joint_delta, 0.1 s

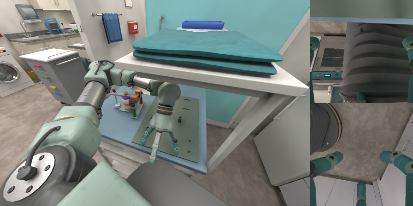R joints 84 103 -78 139 -122 115 -90, 233 -441 56, 0 0 -100, -3 -100 0, 70, tips 0 -43 147, 38 22 147, -37 21 147. L joints 98 46 -99 127 -79 96 3, 254 146 79, -59 -19 -79, 64 -71 -31, 142, tips 0 82 147, 71 -41 146, -71 -41 147. Torso joints 307. Base. Head 34 40. Camera 94 47 482, 63 43 -65, 56 -83 0

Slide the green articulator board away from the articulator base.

R500500500500500500500499t500500500i499500499m500500500 L486480499515484474527500t500500499i500500500m500500500 B500500500
